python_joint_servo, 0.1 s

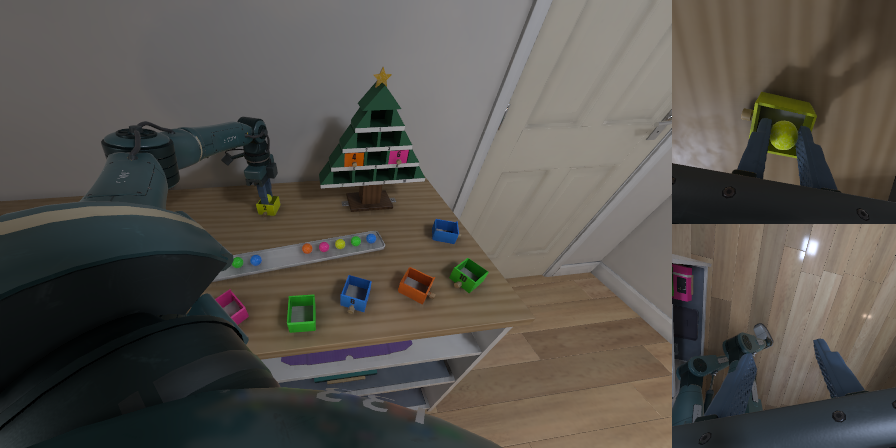R joints 19 125 -42 134 104 -56 36, 248 -420 117, -1 0 -100, -26 -97 1, 60. L joints 82 72 -94 51 -84 79 -78, 434 641 48, 0 0 -100, 84 54 0, 26. Torso joints 405. Base. Head 41 41. Camera 93 56 492, 57 50 -66, 66 -75 0
right.servo_j([0.337, 2.174, -0.726, 2.336, 1.816, -0.979, 0.631])
right.gripper.move(0.060)
left.servo_j([1.424, 1.250, -1.643, 0.895, -1.474, 1.374, -1.358])
left.gripper.move(0.026)
torso.move(0.405)
base.move(0.000, 0.000, 0.000)
head.move(0.716, 0.714)

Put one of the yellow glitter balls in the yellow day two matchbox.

left.servo_j([1.384, 1.238, -1.649, 0.877, -1.453, 1.332, -1.367])
left.gripper.move(0.024)
